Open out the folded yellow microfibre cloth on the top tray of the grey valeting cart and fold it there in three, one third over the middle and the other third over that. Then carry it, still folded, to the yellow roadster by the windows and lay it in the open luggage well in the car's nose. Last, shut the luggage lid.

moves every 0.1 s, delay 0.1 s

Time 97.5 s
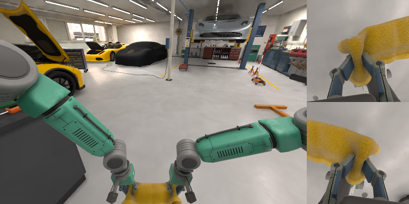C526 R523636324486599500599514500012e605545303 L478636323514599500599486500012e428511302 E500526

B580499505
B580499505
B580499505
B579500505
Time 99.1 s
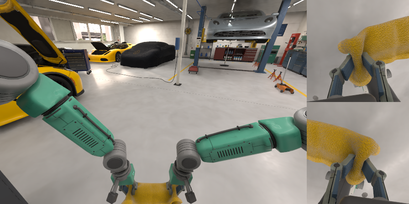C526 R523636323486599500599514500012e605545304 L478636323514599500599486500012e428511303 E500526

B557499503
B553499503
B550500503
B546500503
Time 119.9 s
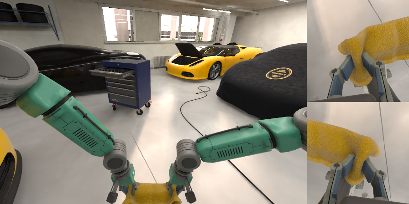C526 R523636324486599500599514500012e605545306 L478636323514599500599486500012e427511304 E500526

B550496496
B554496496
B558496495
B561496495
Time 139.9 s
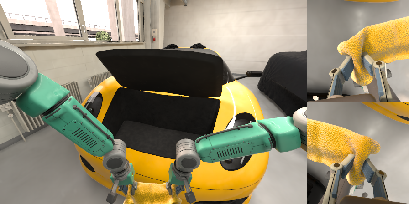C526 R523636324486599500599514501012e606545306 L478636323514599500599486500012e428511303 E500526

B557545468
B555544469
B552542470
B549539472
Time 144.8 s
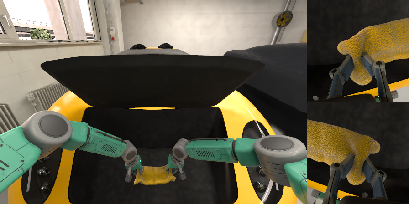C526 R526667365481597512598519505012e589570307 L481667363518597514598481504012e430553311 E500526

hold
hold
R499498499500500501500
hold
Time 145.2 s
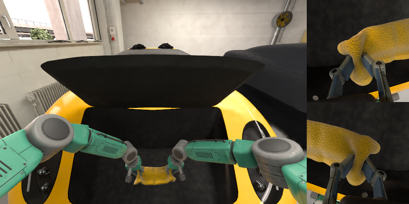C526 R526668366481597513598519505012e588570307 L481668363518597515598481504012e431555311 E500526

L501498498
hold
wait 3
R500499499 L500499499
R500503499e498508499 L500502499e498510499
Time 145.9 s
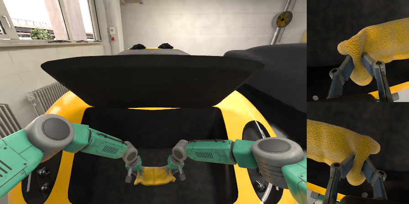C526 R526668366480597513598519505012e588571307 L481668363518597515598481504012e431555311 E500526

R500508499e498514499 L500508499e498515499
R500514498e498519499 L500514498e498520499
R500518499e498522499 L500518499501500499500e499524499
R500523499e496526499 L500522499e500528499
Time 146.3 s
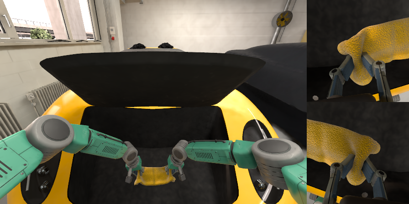C526 R526669366480597513598519505012e588571307 L482669363518597515598481504012e431556311 E500526

R500525499e495528499 L499525499e501531499
R500522499e497526499 L499522499e500529499
R500519499e498524499 L500519499e500526499
R500517499e498522500 L500517499e500524499
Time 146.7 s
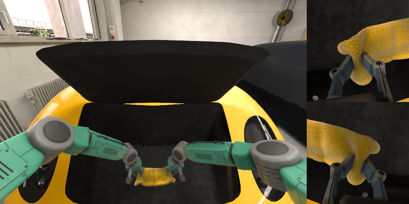C526 R526671366480597513598519505012e587573307 L481671363518597515598481505012e431557311 E500526

R500516499e498521500 L500517499e500524500
R500518499e498522500 L500518499e499525499
R500518499e498523500 L500518499e499525499
R500518498e498524500 L500518499e499525500
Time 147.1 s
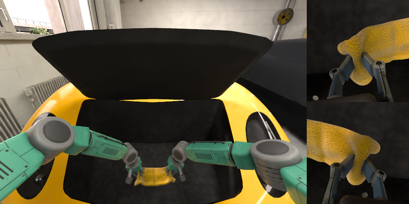C526 R526670366480597513598519505012e587572307 L482670363518597515598481505012e431557311 E500526

R499519499e498524499 L499519499e499525499
R500519499e498524499 L500519499e499525499
R500518499e498523500 L500518499e499525499
R500516499e499521500 L500517499e499523500
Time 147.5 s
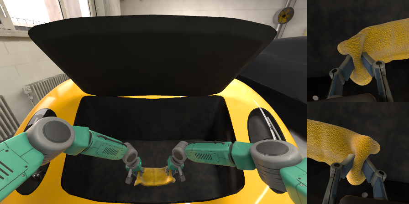C526 R526671366480597513598519505012e587573307 L482671363518597515598481505012e431557311 E500526

R500518499e498523500 L499518498e499524500
R500520499e498525499 L500520498e500526499
R500519499e498523499 L500518499e500525499
R500517499e498522500 L500517499e500524499
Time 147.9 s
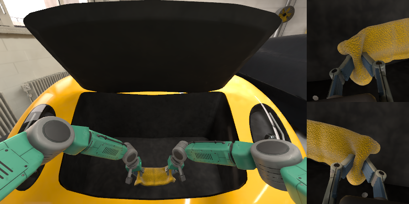C526 R526670366480597513598519505012e587572307 L481670363518597515598481505012e431557311 E500526

R500516499e498521500 L500516499e499523500
R500518499e498522500 L500518499e499525499
R500518499e498522500 L500517499e499524500
R500519499e498524499 L499519499e500525499
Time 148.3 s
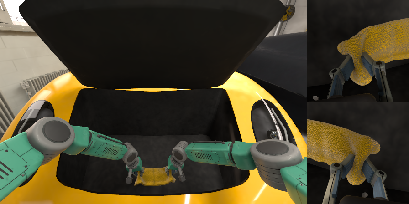C526 R526670366480597513598519505012e587573307 L482670363518597515598481505012e431558311 E500526

R500516499e499522499 L499516499e500523500
R500514499e499519500 L500514499e499521500
R500509500e501516501 L500509499e498517500
R500505499e500511501 L500505499e498512501
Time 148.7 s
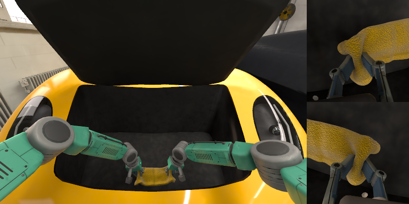C526 R526670366480597513598519505012e588572307 L481670363518597515598481505012e431557311 E500526

R500500499e500506500
hold
hold
hold
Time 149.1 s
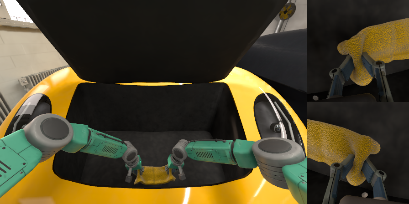C526 R526668366480597513598519505012e588571307 L481668364518597515598481505012e430555311 E500526

hold
hold
hold
R500507499 L500507499
R500516499 L499516499
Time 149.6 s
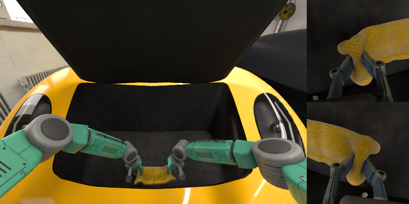C526 R526669366480597513598519505012e588571307 L481668364518597515598481505012e430555311 E500526

R500528499 L499528499
R500533500 L499534499
R500535499 L499536498500500500500
R500531499 L499532499
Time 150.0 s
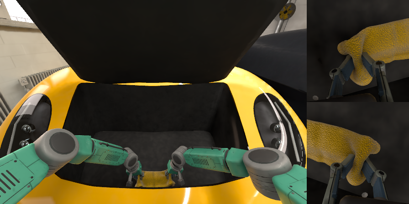C526 R526681366480597512598519505012e583578305 L481681363518597515598481505012e433566309 E500526

R500524499501501499500 L499524500500500501500
R501518500500501498500 L499518499500501502500
R501514500500500497500 L500513499500501503500
R501512499500500496500 L499512499499500503500
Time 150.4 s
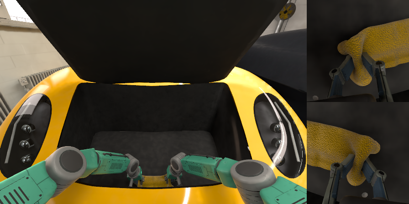C526 R526691366482597513598518505012e574587302 L481690363517598514598482505012e437578305 E500526

R500508499500501496500 L499509499499500503500
R501504499499501497500 L499505499500500503500
R501502498 L499501498
R501501498500500499500
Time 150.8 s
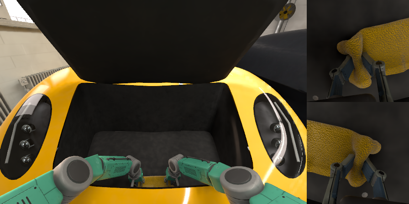C526 R526695366486598511599513505012e566591299 L481695364513598513599487505012e442585302 E500526

L499500498
hold
hold
R504500498500500499510 L496500498499500501510
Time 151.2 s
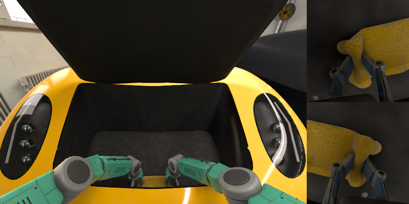C526 R526695367487598512599513505012e565592299 L481695364512598513599487505012e443585302 E500526

R506500498500500499525 L494500498499500502525
R510500498500501498500 L490501498
R514500499500501498540 L487500498500501502540
R513500499500500499534 L487500498500501501526
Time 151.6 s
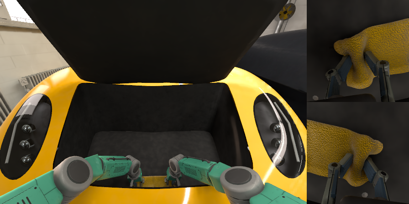C526 R529695367488599512599511505031e566591299 L478695364511599512599489506040e442585302 E500526

R511500498 L489500497
R508497498 L492498497
R506494498e511499501 L494494498
R505490499 L495490499
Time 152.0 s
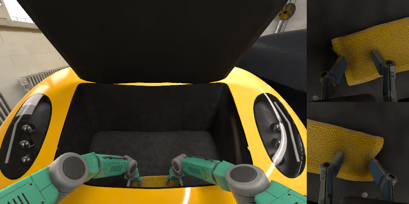C526 R533695367489599512599511505054e570590300 L475695363510599512599489505053e439583303 E500526

R504485499 L496485499e489487506
R505478499500500499500 L496478498500500501500e487479509
R505470497 L495471497
R506461494500500498500 L495461495500500502500
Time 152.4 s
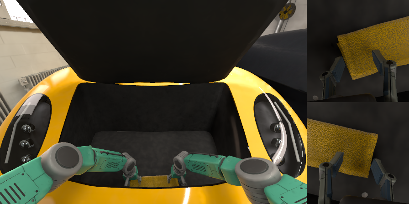C526 R534688366489599512599510505056e578586302 L473688363509599512599490505056e434576306 E500526

R507452493500500497500e529463512 L494452493500500502500
R507444492499500497500e528460510 L494444491499500503500
R507440491499500497500e526458508 L493441490499500503500
R508440491499500497500e524458505 L493440490499500504500
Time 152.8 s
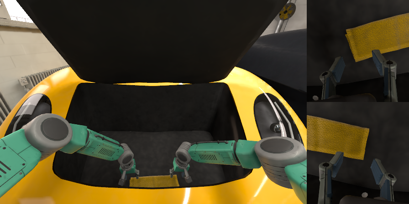C526 R537669364493599512600507505056e590570307 L470669360506599512600493505056e430554311 E500526

R507442491499500496500e520461502 L494441490498500504500
R506447492e514467502 L495446491498500503500
R505454493499500497500e511472500 L496454493499500502500
R504465494e507481500 L497466494499500502500
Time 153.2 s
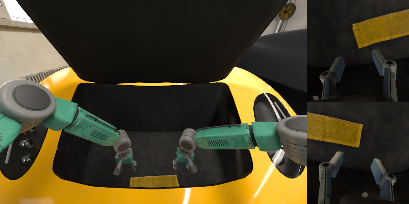C526 R540647360497599512600502505056e600553309 L468647357502599511600498505056e426531311 E500526

R502476496499500498500 L498477496499500502500
R500488498 L499489498
L499495499
hold
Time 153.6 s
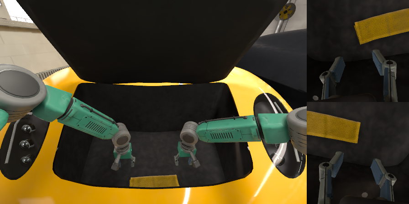C526 R541639359500599511600500505056e602546309 L467639356500599510600500505055e425523310 E500526

hold
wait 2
L500499500
hold
hold
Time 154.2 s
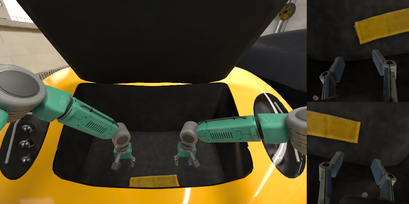C526 R541639359500599510600500504056e602546309 L467639356500599510600500505056e424523310 E500526

hold
R500492497501500500490 L493488496
R500484494503500500481 L486474491e482481493
R501471489505500500500 L474454485500500500500e469465486
R501462485507500500472 L466442479499501500500e460456478
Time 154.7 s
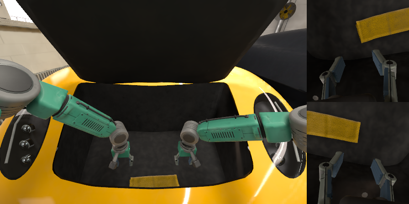C526 R541636358499599512600500505056e603544308 L464634354500599510600500505056e421518308 E500526

R500450482509500500500e520469490 L458434475e452451468
R501444479510500500480e521467487 L453436471499501500500e448456461
R501437478511501501500e521464484 L452445470e448466459
R500433478512501501491e520462482 L453457470498500500500
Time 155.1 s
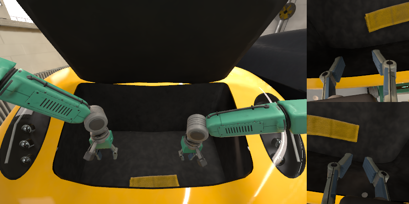C526 R541618351499597524600500505019e612531304 L448610345500599510600500504056e403498295 E500526

R500431479512501500500e517462481 L453473470
R500431481512500500491e514463480 L452484469498500501500
R500433484512500500500e511467480 L449490466497500501500
R500436486511500500500e508470481 L446491462
